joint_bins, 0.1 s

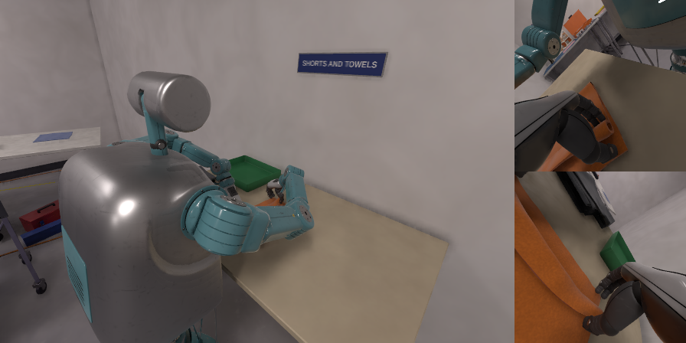R joints 69 4 -52 56 67 -59 -55, 633 30 846, 27 4 -96, 11 99 8, 44, tips 15 17 124, 21 76 126, 4 77 126. L joints 93 42 -103 116 94 -44 -29, 387 70 845, 0 3 -100, 12 99 3, 43, tips 15 -18 125, 21 -76 125, 4 -76 125. Torso joints 253. Base. Camera -155 -526 1438, 69 59 -42, 66 -75 2

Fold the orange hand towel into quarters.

129 125 127 126 126 130 129 118 128 128 128 128 128 128 128 128 128 128 131 129 128 130 127 124 114 128 128 128 128 128 128 128 128 128 128 128 128 128
